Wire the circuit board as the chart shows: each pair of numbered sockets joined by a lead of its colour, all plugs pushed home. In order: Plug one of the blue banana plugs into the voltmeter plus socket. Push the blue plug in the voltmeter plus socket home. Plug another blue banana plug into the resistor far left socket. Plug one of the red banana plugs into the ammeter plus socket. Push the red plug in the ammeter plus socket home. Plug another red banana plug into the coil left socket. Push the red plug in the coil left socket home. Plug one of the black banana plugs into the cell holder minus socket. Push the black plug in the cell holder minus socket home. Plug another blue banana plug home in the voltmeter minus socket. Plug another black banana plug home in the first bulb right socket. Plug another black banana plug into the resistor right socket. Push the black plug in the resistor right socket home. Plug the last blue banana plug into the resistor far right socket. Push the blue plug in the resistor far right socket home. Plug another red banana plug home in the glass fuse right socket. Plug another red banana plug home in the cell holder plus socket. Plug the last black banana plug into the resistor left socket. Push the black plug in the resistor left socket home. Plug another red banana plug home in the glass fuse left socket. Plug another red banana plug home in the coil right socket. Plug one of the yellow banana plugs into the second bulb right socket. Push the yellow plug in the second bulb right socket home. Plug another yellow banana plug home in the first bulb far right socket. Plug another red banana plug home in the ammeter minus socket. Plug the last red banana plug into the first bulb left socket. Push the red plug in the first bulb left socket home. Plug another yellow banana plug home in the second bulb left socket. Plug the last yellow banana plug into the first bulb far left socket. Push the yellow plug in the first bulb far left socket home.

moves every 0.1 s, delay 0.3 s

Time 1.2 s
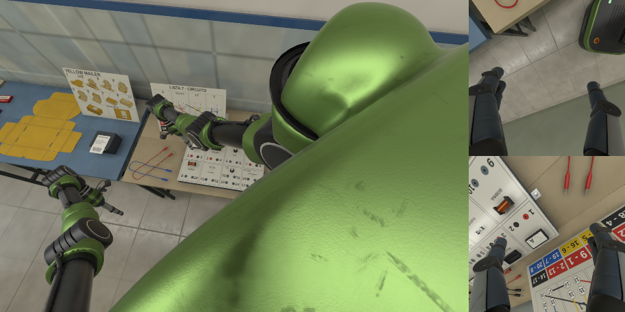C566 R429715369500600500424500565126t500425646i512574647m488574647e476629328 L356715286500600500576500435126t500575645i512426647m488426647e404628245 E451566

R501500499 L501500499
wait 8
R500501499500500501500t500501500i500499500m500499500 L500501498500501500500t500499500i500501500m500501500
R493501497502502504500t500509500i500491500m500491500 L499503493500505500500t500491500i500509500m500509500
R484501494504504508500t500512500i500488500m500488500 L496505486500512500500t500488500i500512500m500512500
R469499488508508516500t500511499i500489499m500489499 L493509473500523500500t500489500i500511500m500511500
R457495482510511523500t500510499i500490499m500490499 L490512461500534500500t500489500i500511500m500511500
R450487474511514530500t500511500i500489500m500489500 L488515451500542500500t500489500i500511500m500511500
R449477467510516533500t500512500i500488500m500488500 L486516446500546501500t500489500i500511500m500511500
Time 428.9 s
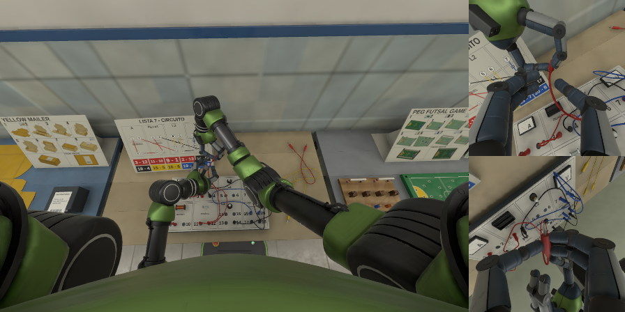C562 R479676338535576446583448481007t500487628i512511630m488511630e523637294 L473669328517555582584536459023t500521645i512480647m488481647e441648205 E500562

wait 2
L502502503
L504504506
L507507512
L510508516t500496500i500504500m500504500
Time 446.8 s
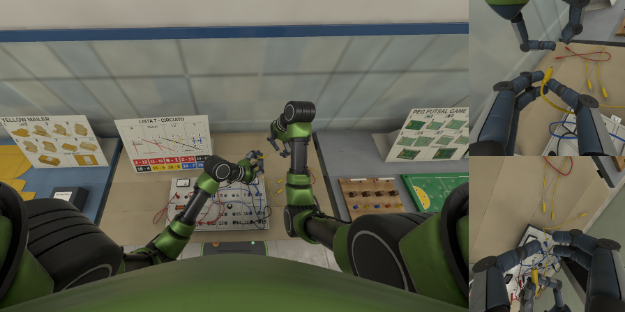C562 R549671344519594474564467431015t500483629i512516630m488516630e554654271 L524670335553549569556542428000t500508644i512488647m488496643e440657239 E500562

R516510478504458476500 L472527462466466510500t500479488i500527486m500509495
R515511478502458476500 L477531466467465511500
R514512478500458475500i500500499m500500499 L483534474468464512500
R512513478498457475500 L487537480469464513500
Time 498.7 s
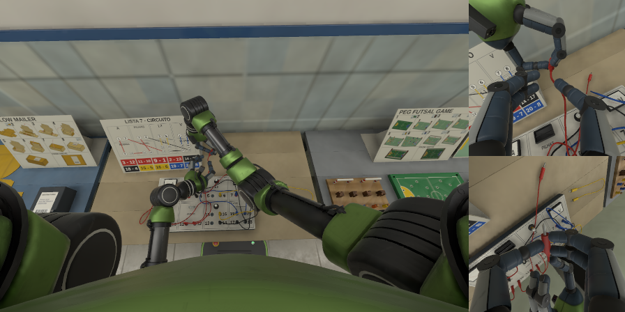C562 R475676346543585471582449473006t500488628i512511631m488511630e518637292 L468673334516539591586539468023t500521646i512481647m488481647e445647203 E500562

hold
hold
hold
hold
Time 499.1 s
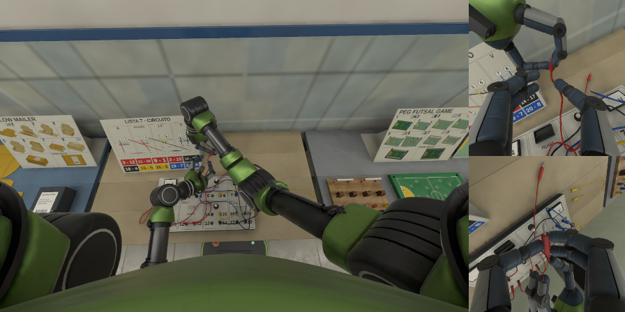C562 R475676346543585471582449473006t500488628i512511631m488511630e519637292 L468673334516539591586539468023t500520645i512481647m488481647e445647203 E500562

hold
hold
hold
hold
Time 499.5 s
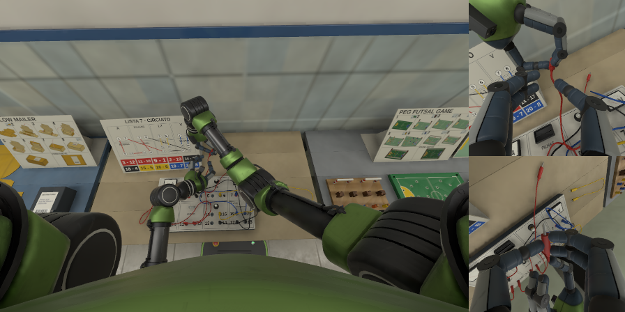C562 R475676346543585471582449473006t500488628i512511631m488511630e519637292 L468673334516539591586539468023t500520645i512481647m488481647e445647203 E500562

hold
hold
hold
hold
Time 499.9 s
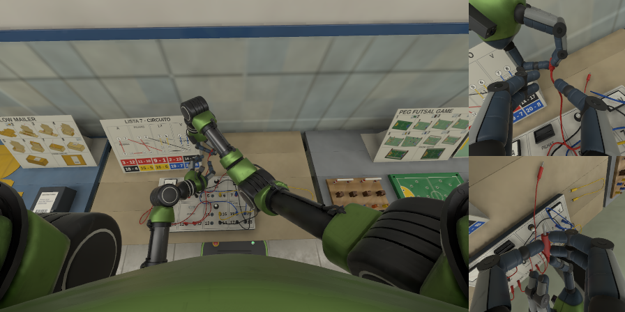C562 R475676346543585471582449473006t500488628i512511631m488511630e519637292 L468673334516539591586539468023t500520645i512481647m488481647e445647203 E500562

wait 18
Rm500497499
hold
hold
hold
hold
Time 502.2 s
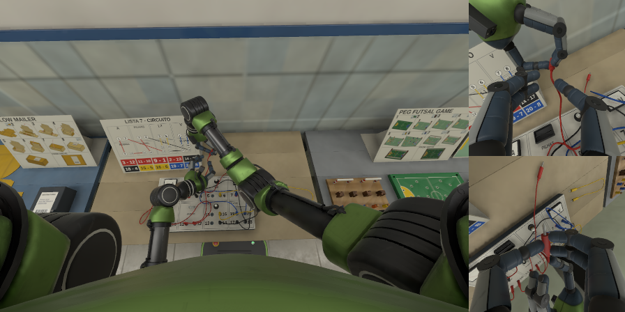C562 R475676346543585471582449473006t500488628i512511631m488511630e519637292 L468673334516539591586539468023t500520645i512481647m488481647e445647203 E500562

hold
hold
hold
hold
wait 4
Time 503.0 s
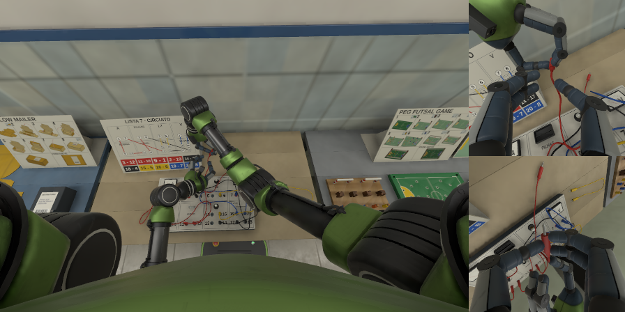C562 R475676346543585471582449473006t500488628i512511631m488511630e519637292 L468673334516539591586539468023t500520645i512481647m488481647e445647203 E500562

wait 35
Rt500505497m500496497
hold
hold
hold
hold
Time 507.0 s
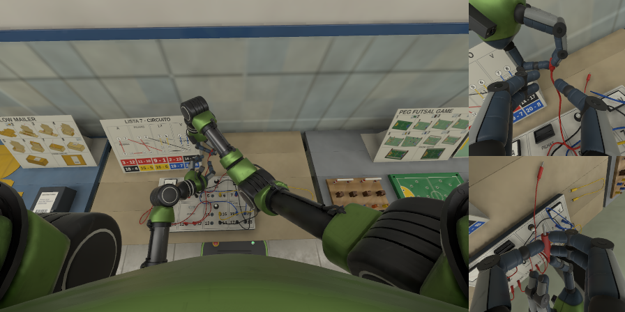C562 R475676346543585471582449473006t500488628i512511631m488511630e519637292 L468673334516539591586539468023t500520645i512481647m488481647e445647203 E500562

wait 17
Ri500494497m500496499
hold
hold
L503502503502499500500
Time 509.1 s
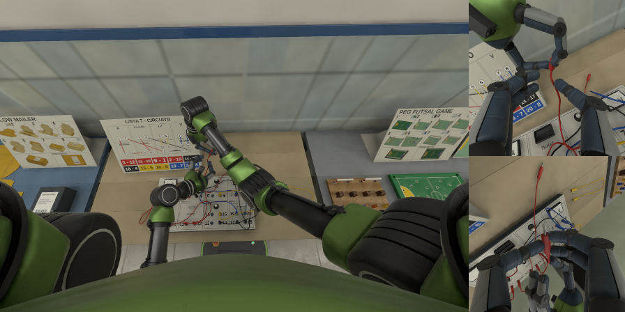C562 R475676346543585471582449473006t500488628i512511631m488511630e519637292 L468673334516539591586539468023t500520645i512481647m488481647e445647203 E500562

L505504506503498499500
L509506512505497499500
L511507516505496499500t500497500i500504500m500505500
L511506517504497499500t500496501i500505500
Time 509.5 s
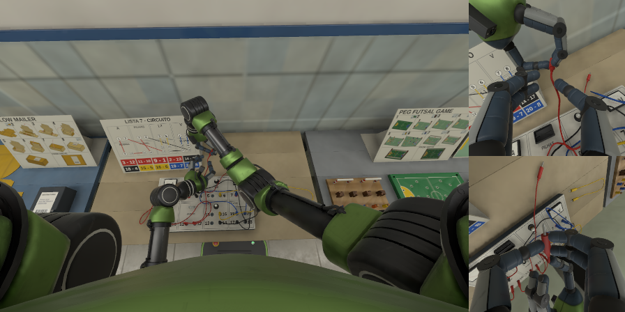C562 R475676346543585471582449473006t500488628i512510631m488511630e519637292 L468673334515539591586540468023t500520645i512481647m488481647e445647203 E500562

L509504515503498499500i500505500m500505500
L506503510t500495500i500505500m500505500
L503502506t500498500i500501500m500501500
Lt500491497i500506498m500507498
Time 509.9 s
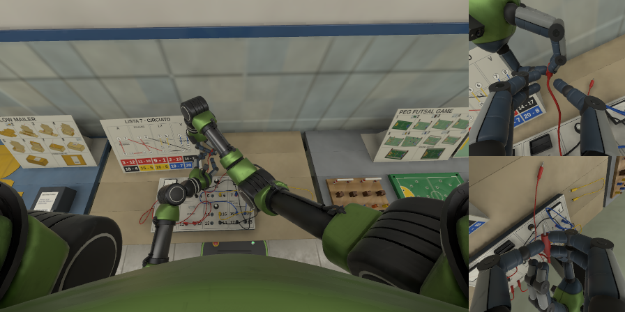C562 R475676346543585471582449473006t500488628i512510631m488511630e519637292 L471675339512534593588540474018t500518645i512484647m488484647e441648206 E500562

Lt500497500i500503500m500502500
L501501500t500493497i500506498m500506498
Rt500504498i500496498m500497499 Lt500488494i500511496m500509496
Rt500501499i500499499m500499499 Lt500489495i500510496m500507497
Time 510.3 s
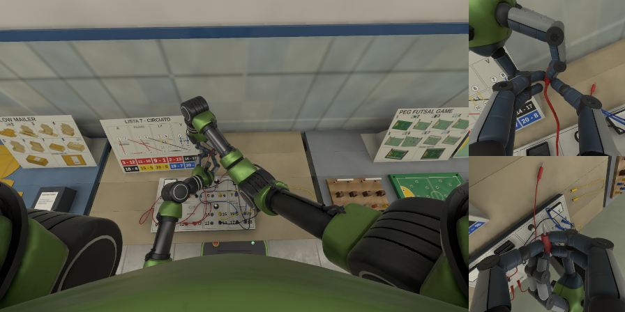C562 R475676346543585471582449473006t500488628i512510631m488511630e519637292 L472675342512533594588540475009t500514645i512487646m488488646e440649208 E500562

Rt500499500i500501500m500501500 Lt500491496
Rt500498499i500503500m500503500 Lt500493497i500511496
Rt500497499i500504500m500504500 Lt500494498
Rt500496499i500505500m500505500 Lt500495498i500511496
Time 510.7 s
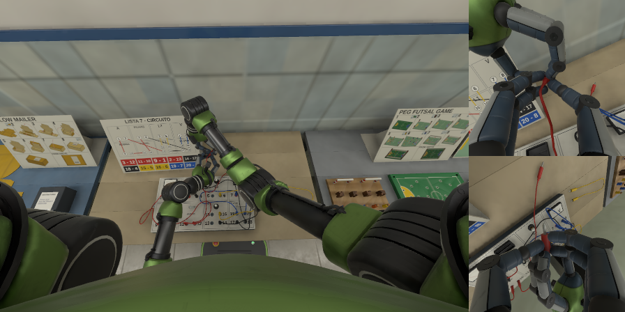C562 R475676346543585471582449473006t500487629i512510631m488511630e519637292 L473675342512533594588540475000t500509643i512488646m488496643e440649208 E500562

Rt500494501i500507500m500506501
Rt500494501 Li500510497m500499501
Rt500497501 Lt500496499i500509497
Rt500500501
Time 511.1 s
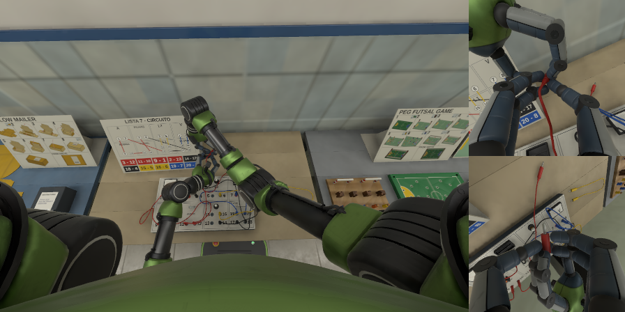C562 R475676346543585471582449473013t500484628i512514631m488514630e519637292 L473675342512533594588540475000t500509644i512488646m488497643e440649208 E500562

Lt500494497i500511495m500501499
R500500500 Lt500484492i500518492m500508496
R499497501 L500500497t500476486i500524488m500515492
R498492505 L498500494
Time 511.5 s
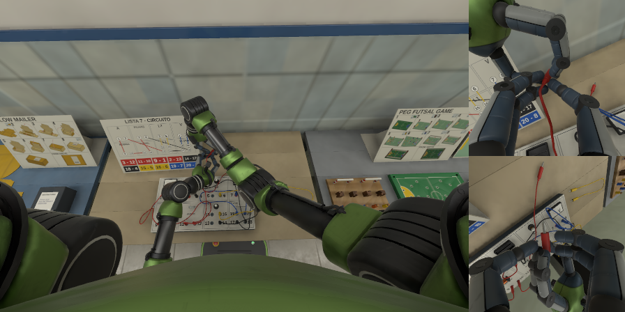C562 R475676346543585471582449473023t500479629i512519631m488519631e519637292 L473675342512533594588540475001t500510644i512488647m488496644e440649209 E500562

R497488508502501501500t500503500i500496500m500497500 L495499490498499500500i500526487
R503490513506504504500t500502499i500498499m500498499 L488499487494495498500t500479488
R513496515510508509500t500503500i500497500m500497500 L481499484488491495500i500527486
R530510517516513514500t500502499i500499499m500498499 L471499482480484491500
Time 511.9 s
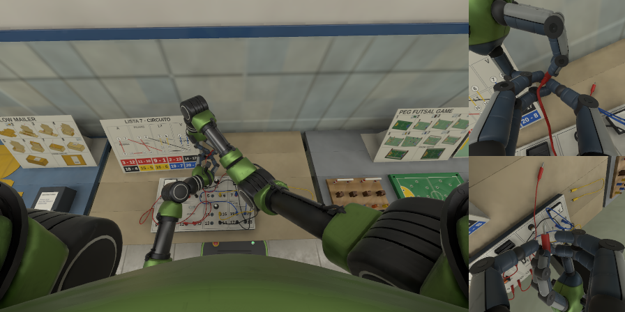C562 R475675347543585471582449473022t500480630i512519631m488519631e518636293 L472675342512533594588540475000t500507643i512488647m488502641e440649208 E500562

R544524518520518517500t500500501i500500501m500500501 L464500480473479489500
R554540516521521518500t500500501i500499500m500499500 L459502479469473488500
R557551514520523517500 L457504478467470488500
R554560509517523514500t500501500 L457506477466467488500
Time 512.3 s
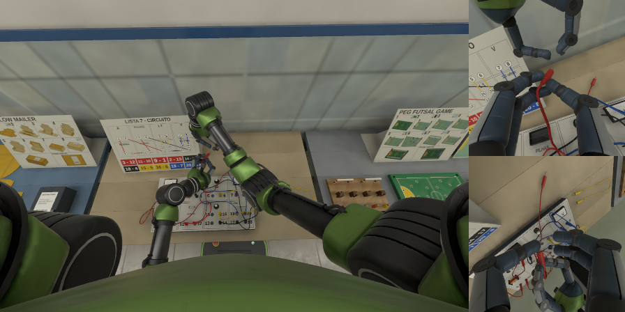C562 R478673352534591476583459463016t500483629i512516630m488516630e523639291 L467675337506543590592533478000t500507643i512488647m488502641e443648204 E500562

R548567505514522512500 L458508476467466489500
R540571502510520509500 L459511475468464490500
R533571501507517507500 L460514475468463491500
R524561500504513504500 L463518475469462492500
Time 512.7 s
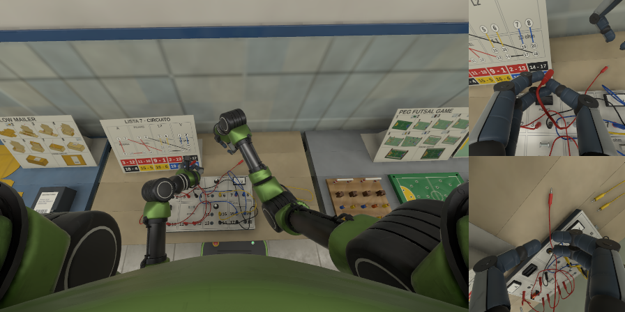C562 R494688358511599491576486436015t500483630i512516630m488515630e539651277 L453676330489572569599515499000t500507643i512488647m488502641e448649207 E500562

R516547500503509503500 L465521476469462493500
R509530500 L469526477469463494500
R504515499501503501500 L473529480469464495500
R502506499 L479533483470467496500
